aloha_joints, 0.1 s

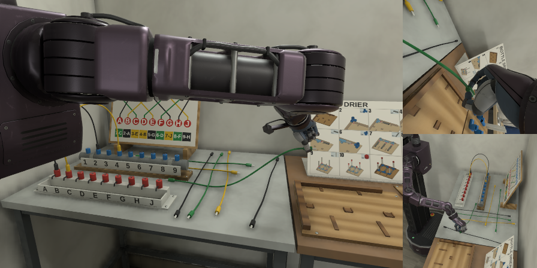R joints 81 57 -97 80 45 -44 25, 621 -380 163, 15 -43 -89, 97 22 6, 2, tips 14 28 90, 16 48 92, 6 38 53, -8 36 47, -18 35 43. Torso joints 711. Base. Camera -160 -460 420, 84 47 -27, 49 -87 -1
[1.418, 1.000, -1.685, 1.393, 0.783, -0.773, 0.437, 0.03, 0.014, 0.028, 0.090, 0.016, 0.048, 0.092, 0.006, 0.038, 0.053, -0.008, 0.036, 0.047, -0.018, 0.035, 0.043, 0.711, 0.000, 0.000, 0.000]

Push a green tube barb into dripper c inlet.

[1.550, 1.053, -1.696, 1.410, 0.958, -0.817, 0.320, 0.00, 0.015, 0.034, 0.088, 0.017, 0.042, 0.088, 0.006, 0.038, 0.052, -0.009, 0.036, 0.047, -0.018, 0.035, 0.043, 0.711, 0.000, 0.000, 0.000]
